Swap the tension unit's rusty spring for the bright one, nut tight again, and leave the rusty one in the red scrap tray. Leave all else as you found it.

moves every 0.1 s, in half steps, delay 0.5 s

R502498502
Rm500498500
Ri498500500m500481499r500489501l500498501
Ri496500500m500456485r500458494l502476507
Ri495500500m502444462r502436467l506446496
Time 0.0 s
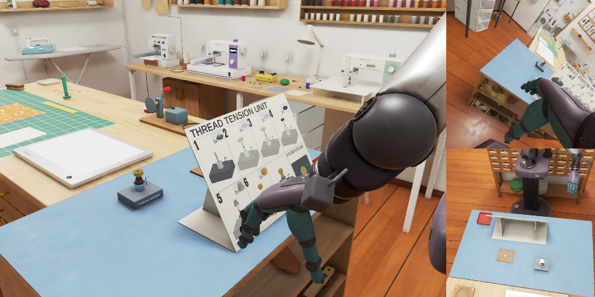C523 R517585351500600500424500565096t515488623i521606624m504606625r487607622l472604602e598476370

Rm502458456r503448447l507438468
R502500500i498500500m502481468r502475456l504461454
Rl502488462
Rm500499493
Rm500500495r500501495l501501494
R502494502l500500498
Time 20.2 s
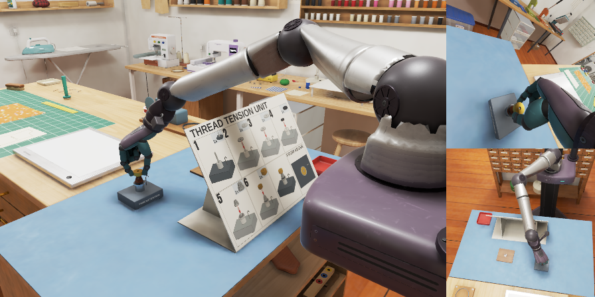C523 R438614476502600501402502482012t516526624i515562625m507545563r490543556l478542551e540531453

R504498500500564498500t500494500m500499506r500499504l501497503
R504498500500598500500t501498500r500497505l500499504
R504498498500612500500m500500506r500499506l501499503
R504500494500614502500m499500506l501499506e504368490
R504502494500608502500r500501503
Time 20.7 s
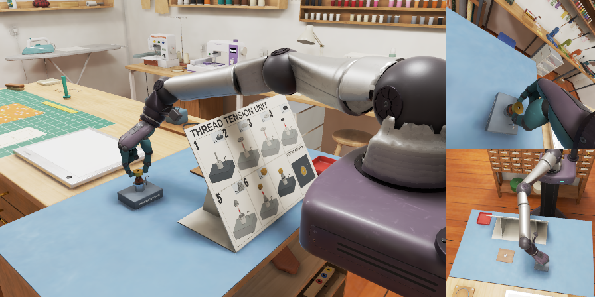C523 R438614476500600500415500447018t514523625i515567625m507545563r490542556l478542551e533540450

R504502496500600504500t500501500m500500502r500500502
R504500498500592504500m500500502r500500502
R506496502500590502500r500500502
R504490504500592502500e326408335
R502486506502596502500e327446321
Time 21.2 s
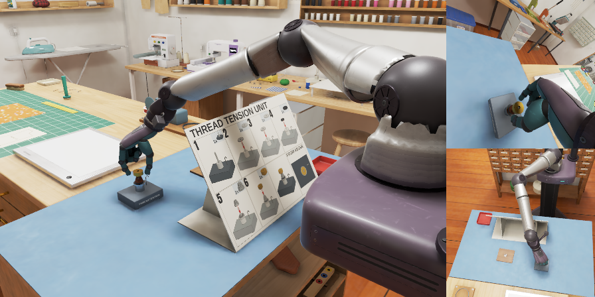C523 R438614476502600500401502511023t515521625i515573626m506544572r490540564l479539558e539520451

R500484508504602502500
R498484506506616500500
R496486506506630500500
R496488502504640500500
R496492498504644500500t500506500i500494500e430588430
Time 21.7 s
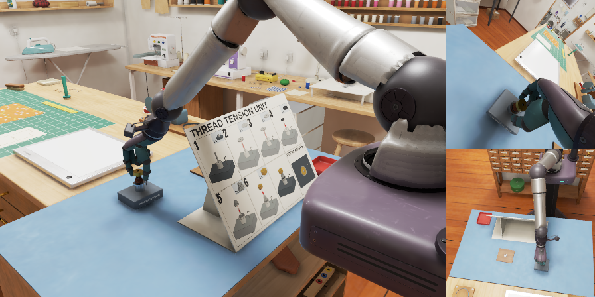C523 R439616475501600498425502566022t515521625i515573626m506543574r490540566l479539559e511498427

R498496496502646498500
R500500494502634498500i500494500
R502500492500596496500t500500499i500493500
Ri500494500
R506500492498524498500t501499500i501493500
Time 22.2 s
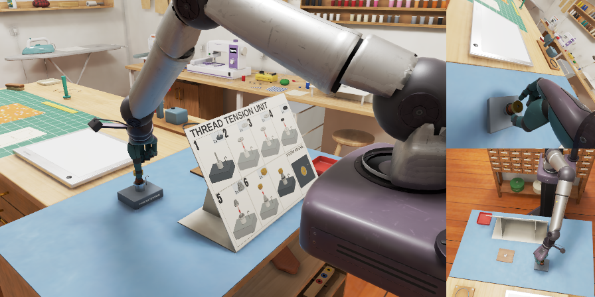C523 R439614477499600499499501600020t515522625i515572626m506543574r490540566l479539559e489504400

Rt501503500i501496499
Rt501509499i501489497m500500498r500500498l500501499
Rt501516496i502484494m500500497r500500497l500500497
R502500496500486500500t501517495i502481493l501500497
R502500496500448500500m500500497r500500497l501501497
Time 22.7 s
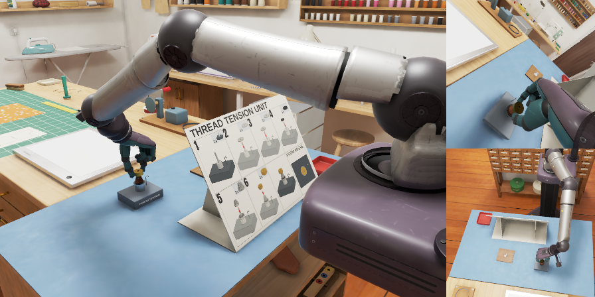C523 R438613477500600500556500583015t515524624i515565626m506544574r490540566l479539559e485519401

R500500496500406500500t501515496i503482494m500500497r500500497l501501497
R500500496498374498500m500500497
R502500496500360498500m500500497r500500497l500500498
R502500494500354500500
R502502494500358500500m500500497r500501497l500500498
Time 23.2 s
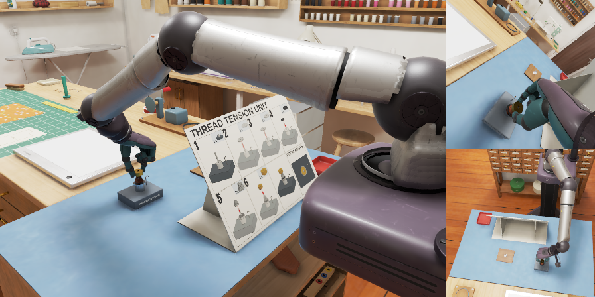C523 R438614477499600501551500586011t515527624i515563626m506544571r490540563l479539556e485517401

R502502492498370502500
R504502492498382502500t499515496i503483494m500500497r500501498l500501498
R504502492498394502500
R502500494500400502500t499513496m500501497r500501499e677550683
R502498496500402502500e683594671
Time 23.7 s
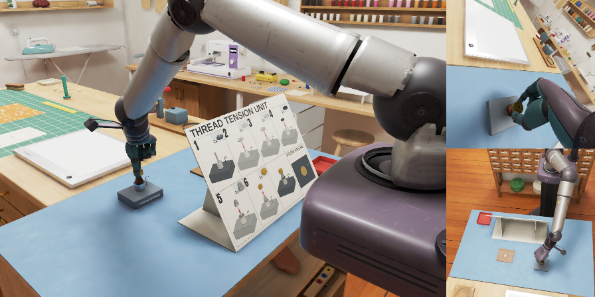C523 R438614477501600500468501595011t516527624i515563626m506544567r490540559l479540553e493500405

R502496498500402504500t502511497r499501499l500501500
R502494500498396504500
R502492504498392504500t505512497i504480493r499501499
R504492504496380504500
R504494502496370504500i502483494
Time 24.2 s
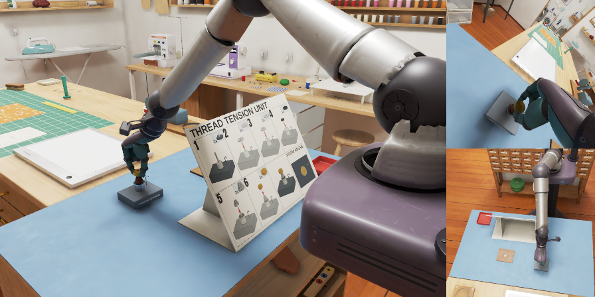C523 R438614476502600500413502549010t512530623i515565626m506545563r490542557l478541551e521501437

R506496500496382504500t500508499i500493498
R506496498496412504500t497501499i499501500
Rt495499499i500504500
R504498498498486502500t496497499i500505500
R504498498498530500500t499494500i500509500m500499503r500498502l500499502
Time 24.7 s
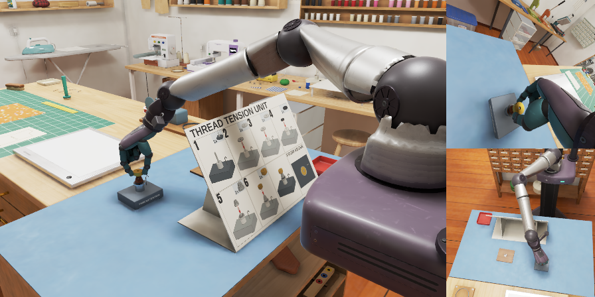C523 R438614476502600501402502478012t516526624i517562625m506545563r489543556l478542551e540532453

R504498500500574500500t501494500i500507500m500498505r500499504l501498503
R504498500500604500500t502498501m500500506r501497505l501498506
R504500498500616500500t502501501m500500506r500499506l500500504
R504500494500616502500m500500506l500500503
R504502494500608502500m500499505r500501503l500500502
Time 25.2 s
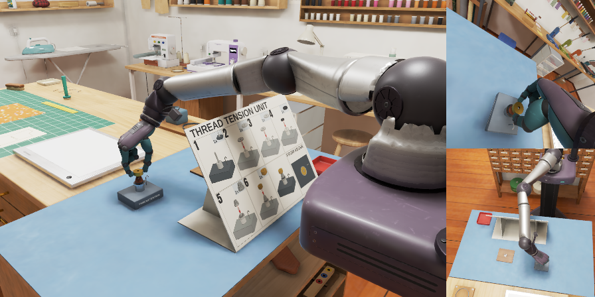C523 R438614476500600500415500447018t513523623i516568625m506545563r489542556l478542551e533540450

R506500496500600502500m500500503r500500502
R506498500500594502500r500500502e359364384
R506494504502594502500r500500502l501500501e336392354
R504490506502594502500
R500488506504596502500
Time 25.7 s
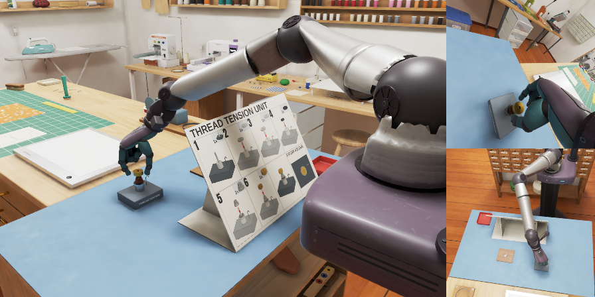C523 R438614476502600500401502515022t515521625i515572625m506543573r490540564l478540557e537517450

R498486506504608502500l500499501
R498486506504622502500
R496486504506636500500
R496488500504642500500t500502500e415576402
R498494496504646498500t500506500i499496500e439596446
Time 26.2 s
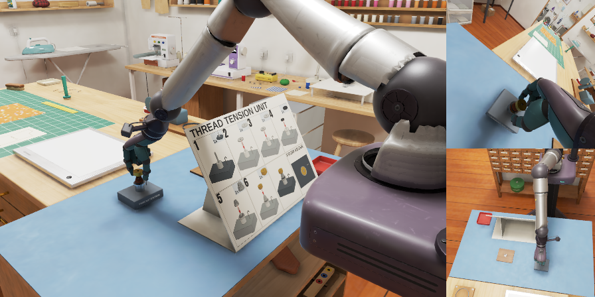C523 R439615475501600498428502570022t515521625i516573625m506544574r490540566l479540559e509497425

R500498494502646498500
R502500492502620498500t500505500i500496500
R502502492500578498500t500500499i500495500
R504502492i500495500
R506500494498516498500t501499500i500495500
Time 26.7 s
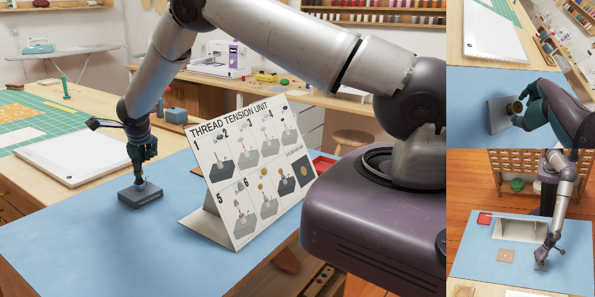C523 R438613477499600499506501600020t515523625i515572625m506544574r490540566l479539560e488506400

R504500496i500497500
Rt501506499i501494498r500500499l500500499
Rt501513497i502487496m500500497r500500497l501500497
Rt502517495i503483494
R502498498500472500500t501515496m500500497r500500497l501501497
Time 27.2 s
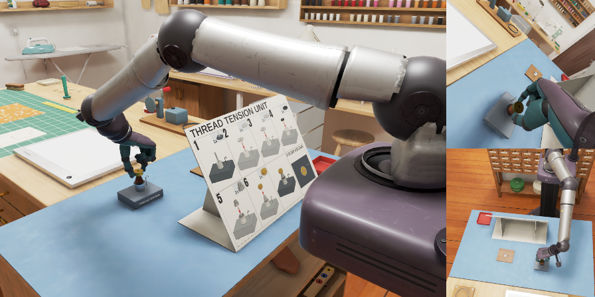C523 R438613477499600501556500583015t515525624i515566626m506544574r490540566l479539560e485519401

R502498498500430500500t501515496i502483495m500500497r500500497l501501497
R502498500500392500500t501512497i502486496m500500497
R502498498500368500500t501514496i502484495m500500497r500500497l500500498
R502498496500358500500t501515496m500500497r500500497l500500498
R502500496498356500500m500500497l500500498
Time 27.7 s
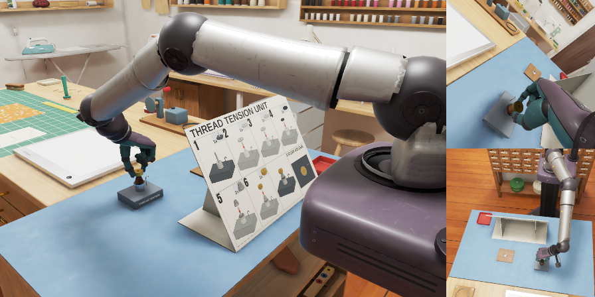C523 R438614477500600500555500584011t515528624i516565625m507544571r490540563l479539557e485519401

R504500496498362502500m500500497r500501497l500501498
R504500494500376502500
R502500494500388504500m500501498l500501499
R502500494500398504500e667528682
R502498498498404504500t500511497m500501498r500501499l500501499e683566681
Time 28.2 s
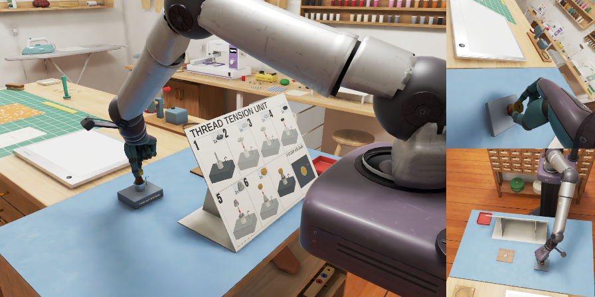C523 R438614477501600499478501598011t516528624i515564625m507544566r490540559l479540553e491502403

R502496500498406504500
R500494502498404504500
R500492504498398504500i503481494r499502499
R502492504498390504500
R504492504498380504500t504515496i503484495
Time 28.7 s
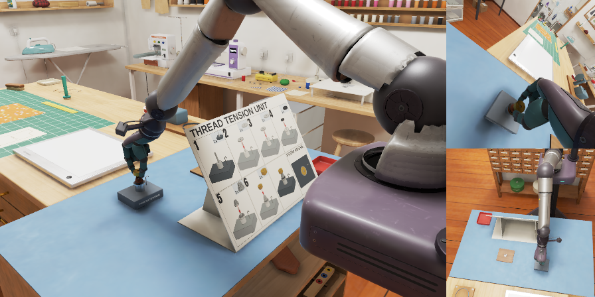C523 R438614476502600500417502555010t514530623i515566625m507545563r490541557l478541551e517499433

R506494504496372504500t502513497i502489497
R506496502496392504500t499506499i500496499
R506498500496422504500t496500500i499502500r500499500
R506498500496464502500t496498500i500504500
R506498498498498500500t497496499i500506500
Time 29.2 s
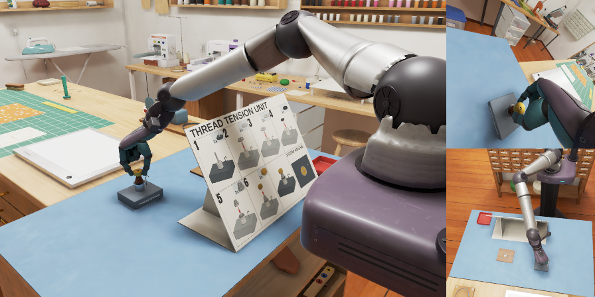C523 R438614476502600501401502490012t516526624i515562625m507545562r490543556l478542551e540527452

R504498498498544498500t499495499i500507500m500500502r500498503l500499501
R504498500500584500500t500496500m500499506r500499506l501498505
R504498500500608500500t500499500r500500505l500499504e561412518
R506500498500614502500i500502500m500500506r500500503l500499503
R504502494498612502500m499500506r500500502l501498503
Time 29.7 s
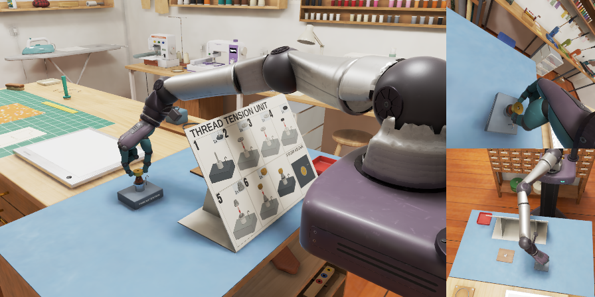C523 R438613476500600500416500445017t515524624i515566625m507545562r490542556l478542551e533540450

R504502494500604502500m499500505r500500502l501498503
R504500496500596502500m500499504r500500502
R504496500500592502500m500500502r500500502l500500502
R504492504502594502500m500500501r500500502e332392346
R504490506502596502500r500500502l500501501e325430327
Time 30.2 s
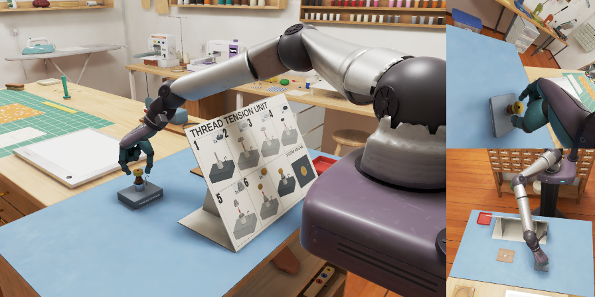C523 R438614476502600500400502504022t515521624i515572625m507544570r490541562l478539556e540523452

R502486508504598502500l500501501e335466320
R498484508504612502500r500499501e347502318
R496484506506626502500e370532337
R496488502506638500500e394558369
R496490500506644500500t501502500i500498500e420580410
